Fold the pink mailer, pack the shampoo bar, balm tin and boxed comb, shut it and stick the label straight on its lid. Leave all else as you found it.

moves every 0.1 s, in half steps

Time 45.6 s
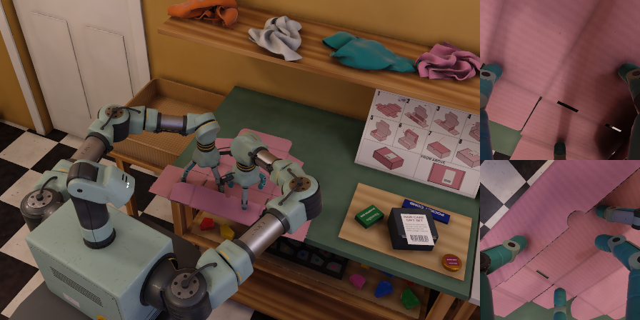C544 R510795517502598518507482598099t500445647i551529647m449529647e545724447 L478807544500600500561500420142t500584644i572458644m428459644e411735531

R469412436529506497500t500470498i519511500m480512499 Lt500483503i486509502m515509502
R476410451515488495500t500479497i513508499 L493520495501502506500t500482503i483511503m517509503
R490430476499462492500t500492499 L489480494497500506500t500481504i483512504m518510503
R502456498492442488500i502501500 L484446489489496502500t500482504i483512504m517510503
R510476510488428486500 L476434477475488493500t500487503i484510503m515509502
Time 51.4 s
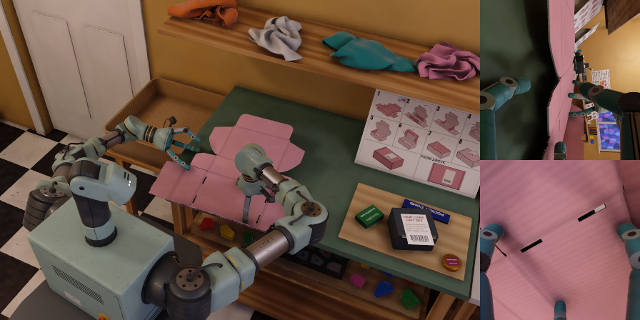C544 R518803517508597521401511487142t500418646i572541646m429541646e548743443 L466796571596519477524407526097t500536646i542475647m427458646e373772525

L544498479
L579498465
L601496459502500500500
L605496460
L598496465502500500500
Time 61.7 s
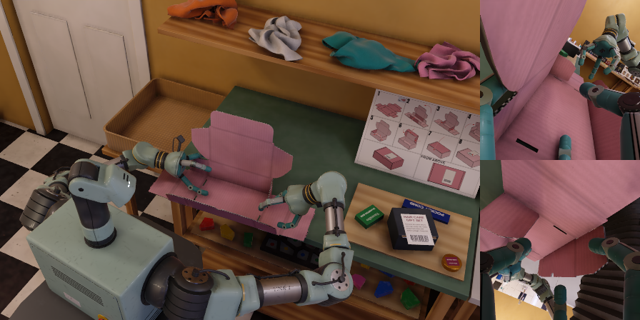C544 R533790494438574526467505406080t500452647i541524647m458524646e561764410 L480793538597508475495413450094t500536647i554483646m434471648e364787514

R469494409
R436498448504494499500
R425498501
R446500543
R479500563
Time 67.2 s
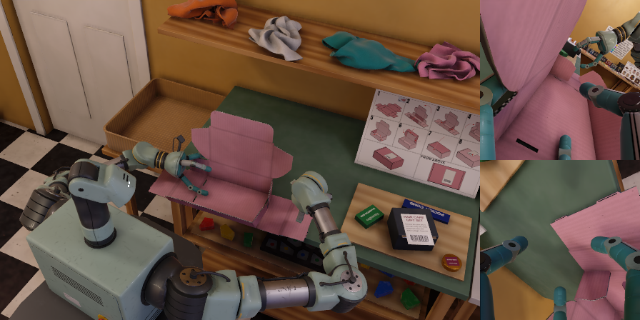C544 R558788503511582555402519491086t500448647i544525647m456526647e566753402 L480793538597508475495413450094t500536647i554483646m433471648e364787514

R508482581517448471500t500508499i483490497m517490498
R520498591514460478500t500503500i499499500m501499500
R529522601508476487500t500512499i489494498m512493498
R535538602t500499500i508505501m493504501
R530548581
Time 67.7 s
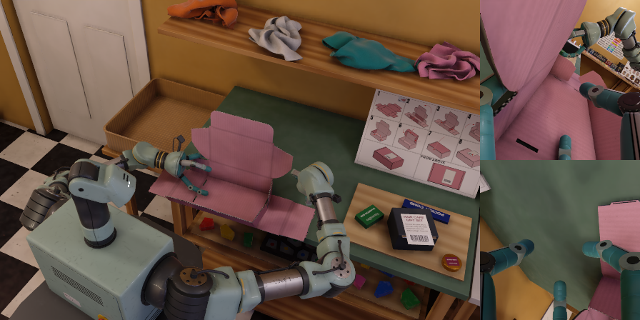C544 R563790523507577563410532471070t500455646i536521646m464521646e562757415 L480793538597508475495413450094t500536647i554483646m433471648e364787514

R521552554
R513552529t500498500i504502500
R504548511
R497534491
R491518472
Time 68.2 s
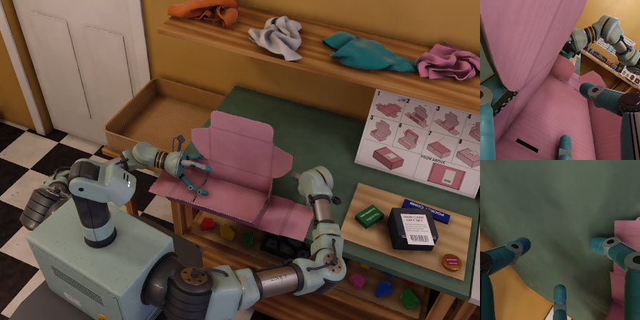C544 R565800527507577564410532471081t500451646i541524646m458524647e558762420 L480793538597508475495413450094t500536647i554483646m433471648e364787514

R487504461
R483496458
R486466467
R489432472i504503500 L503524496
R482418454
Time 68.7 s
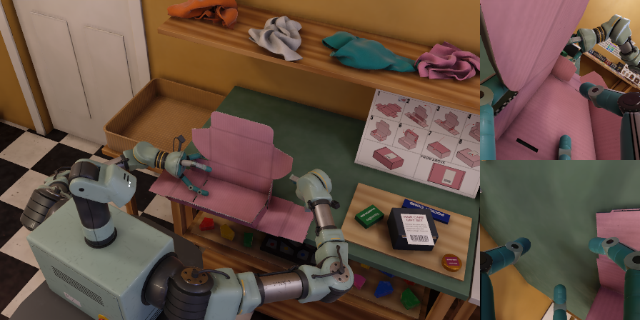C544 R562793520507576564410532472081t500451646i542524646m458524647e561761413 L480793537596508475495413450093t500536647i553484646m434471648e364787514

R470430428i501501500
R461450398
R457464389
R466478415i499500500
hold
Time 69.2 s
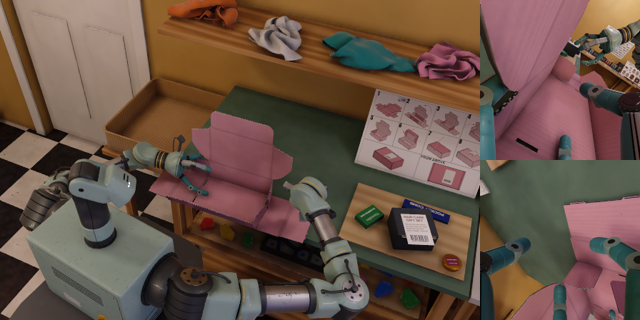C544 R555784501508576564410533472082t500451646i543525646m458524647e566754398 L480793537597508475495413450093t500536647i553484646m434471648e364787514

hold
hold
hold
hold
R472506495483484515500t500492500i507504500m492504500
R445514490468466531500t500483500i515508500m485509500
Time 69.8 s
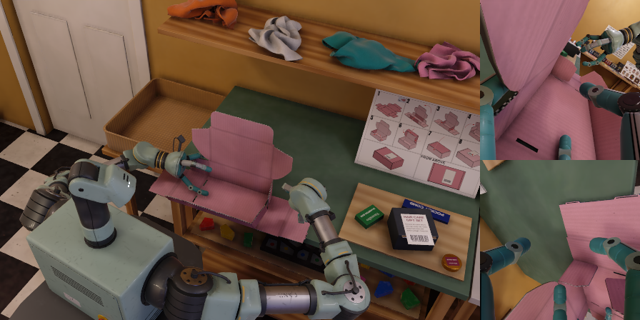C544 R553785500505578562410530469084t500450646i543525646m457525647e567753397 L480793537596508475495413450093t500536647i553484646m434471648e364787514

R425516487458456541500t500483500i515509500m485509499
R428516483456460541500m490506499
R451516479463486534500
R480518474471516527500i502501500m498501500
R512522468479546517500
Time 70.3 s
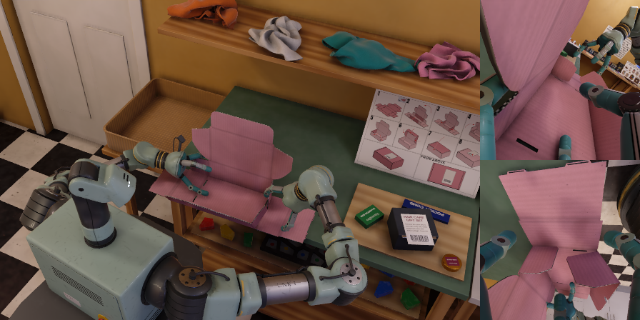C544 R541789495473589537413495450117t500433647i558534647m442533646e566750405 L480793537596508475494413450093t500536647i553484646m433471648e364787514

R535522466484568507500
R547522464487580502500
R549520464487584502500
R551522464487584502500
R551522464488584500500
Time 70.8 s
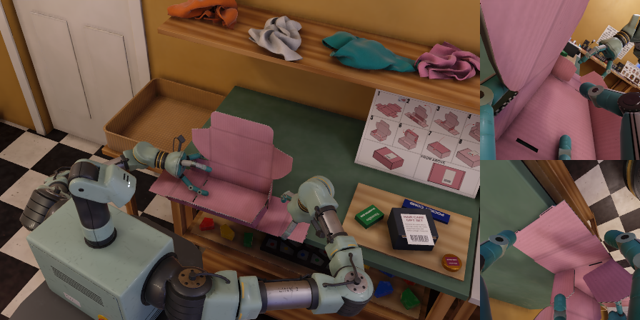C544 R550794488490592538401488504119t500433647i558534647m442534647e568747397 L480793537596508475495413450093t500536647i553484646m434471648e364787514

R551522466488584500500
R548520468488580500500
R532514477492558501500
hold
hold
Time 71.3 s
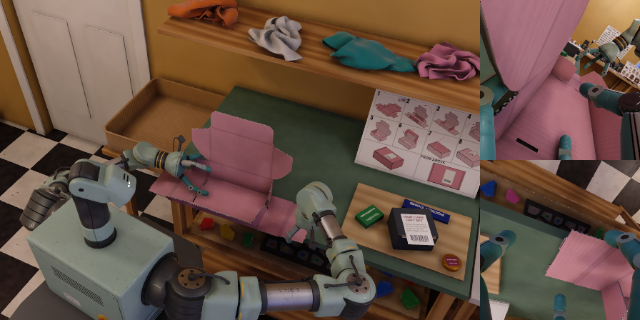C544 R559798482507594532414490551119t500433647i558534647m442534647e568745394 L480793537596508475495413450093t500536647i553484646m434471648e364787514

hold
R500498500
hold
R502520500507502493500
R505560497521506483500
R506572503540510470500
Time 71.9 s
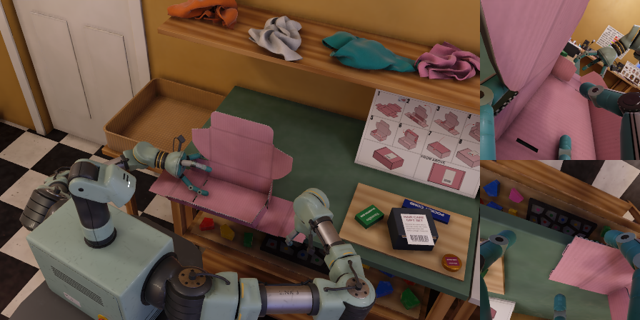C544 R560804482514592538416491553119t500433647i558534647m442534647e568748393 L480793537596508475494413450093t500536647i553484646m434471648e365787514

R507542516556510461500
R506490523555508467500
R508452524539502487500
R508434526521500506500
R503430531511498520500
